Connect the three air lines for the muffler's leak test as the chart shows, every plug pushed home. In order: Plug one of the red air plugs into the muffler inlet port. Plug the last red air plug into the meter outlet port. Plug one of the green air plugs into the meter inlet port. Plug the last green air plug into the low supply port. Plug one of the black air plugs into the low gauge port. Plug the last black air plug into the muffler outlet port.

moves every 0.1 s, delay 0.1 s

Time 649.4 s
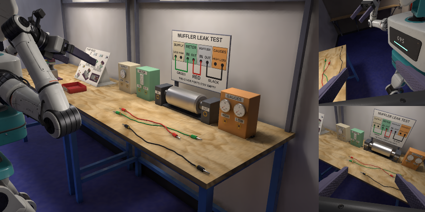C519 R426547519546550573586495449128e429576445 L356557606543545422412503453128e272577655

hold
B503500500
B512500500
B524500500
B537500500
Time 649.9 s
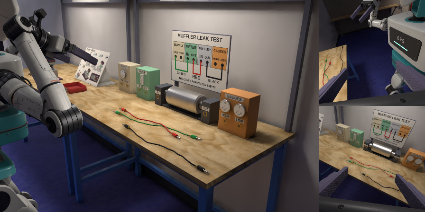C519 R427547521546550573586495449128e430576446 L358556608543546422412503453128e273577656

B547500501
B554500501
B560500500
B564500500
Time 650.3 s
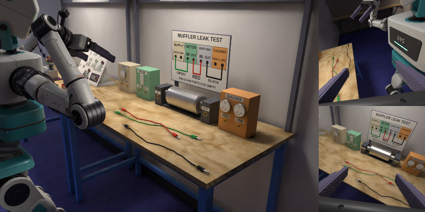C519 R443547536546550573586495449128e444576460 L373557623543546422412503453128e286577670

B565500501
B563500501
B559500500
B554500500
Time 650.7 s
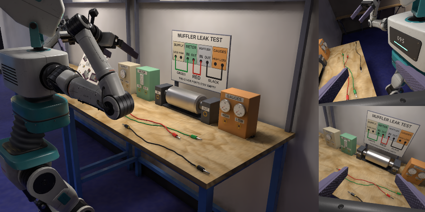C519 R463547556546550573586495450128e464576480 L393557643543545422412503453128e306577689

B546500500
B537500501
B525500501
B513500500
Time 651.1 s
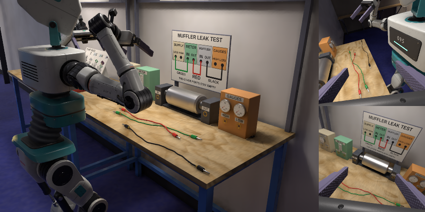C519 R477547570546550573586495450128e479576494 L407557656543545422412503453128e321577704

hold
hold
hold
hold
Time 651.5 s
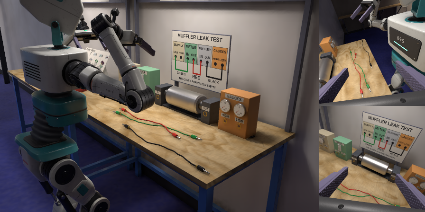C519 R478547570546550573586495450128e481576496 L407557657543545422412503453128e323577706

hold
hold
R500500501500499500500
R501501503499498501500
R502503506499497501500
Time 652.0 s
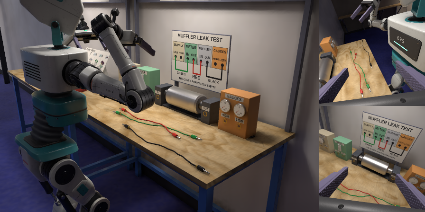C519 R478547571546550574587495450128e481576497 L407557657543545422412503453128e323577706

R502504509499496501500
R502504511498495502500e504503505
R503505513498494503500e505503508
R503507516498493503500e506506509
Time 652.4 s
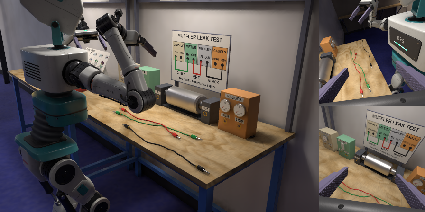C519 R479549574540553575589496455128e482577498 L408557657543545422412503453128e323577706

R503509518498491503500e505507510
R503510520497490502500e506507511
R503511523497490502500e507507513
R502513526497489503500e507507514
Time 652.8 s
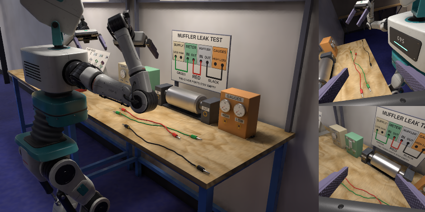C519 R480552582528557577595498468128e485579502 L408557657543546422412503453128e323577706

R501515529497488503500e507507515
R500517530497487503500e507508516
R499519532497487502500e507508517
R497521534497487502500e508509520
